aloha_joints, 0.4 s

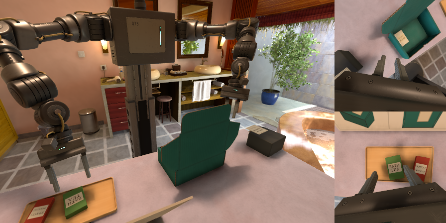R joints 77 58 -114 92 -34 -17 -70, 546 -432 88, 37 6 -93, 16 -99 0, 72. L joints 90 37 -116 97 -38 -2 -81, 578 190 182, 22 -38 -90, -76 -64 8, 26. Torso joints 869. Base. Camera 983 -332 455, -82 43 -39, 47 88 -1
[1.567, 0.652, -2.016, 1.689, -0.670, -0.039, -1.420, 0.24, 1.336, 1.005, -1.987, 1.609, -0.593, -0.291, -1.228, 0.66, 0.869, 0.000, 0.000, 0.000]

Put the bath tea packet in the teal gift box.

[1.567, 0.652, -2.016, 1.690, -0.670, -0.040, -1.420, 0.24, 1.297, 0.999, -1.992, 1.561, -0.545, -0.273, -1.264, 0.66, 0.869, 0.000, 0.000, 0.000]
